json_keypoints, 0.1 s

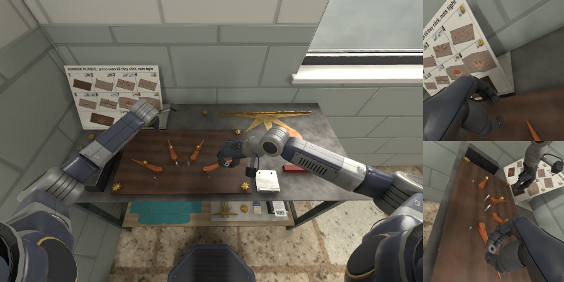R 442 -62 90, 2 3 -100, 44 90 4, 8, tips 15 35 124, 24 59 125, 7 58 125, -10 42 56, -22 42 51. L 630 249 92, 3 2 -100, -92 -39 -4, 24, tips 15 -28 124, 23 -67 125, 6 -66 125, -10 -40 63, -22 -39 58. Base. Head 0 53. Camera 108 0 681, 60 0 -80, 0 -100 0
{"right": {"points": [439.6, -65.7, 209.9, 435.8, -74.4, 89.4, 448.1, -49.0, 90.5], "thumb": [15.1, 35.5, 124.3], "index": [24.2, 59.4, 125.3], "middle": [6.6, 58.1, 124.8], "ring": [-10.4, 42.3, 56.1], "little": [-22.1, 42.3, 50.9]}, "left": {"points": [626.6, 246.4, 211.4, 610.2, 239.9, 90.7, 650.7, 257.3, 92.3], "thumb": [15.2, -27.6, 124.0], "index": [23.4, -67.0, 125.2], "middle": [5.9, -66.4, 125.2], "ring": [-10.0, -40.1, 63.2], "little": [-21.6, -39.2, 58.4]}, "base": [0.0, 0.0, 0.000], "head": [0.001, 0.920]}

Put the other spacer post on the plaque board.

{"right": {"points": [425.4, -20.0, 195.2, 424.3, -25.4, 74.9, 429.2, -6.0, 75.6], "thumb": [16.2, 51.7, 119.0], "index": [22.7, 50.8, 122.3], "middle": [6.1, 50.2, 121.0], "ring": [-10.6, 42.5, 56.0], "little": [-21.7, 42.3, 50.7]}, "left": {"points": [634.7, 311.2, 211.5, 618.9, 303.7, 90.7, 658.9, 323.4, 92.5], "thumb": [15.2, -26.6, 124.0], "index": [23.3, -67.1, 125.2], "middle": [5.8, -66.1, 124.4], "ring": [-10.0, -40.1, 65.2], "little": [-20.6, -39.1, 59.8]}}
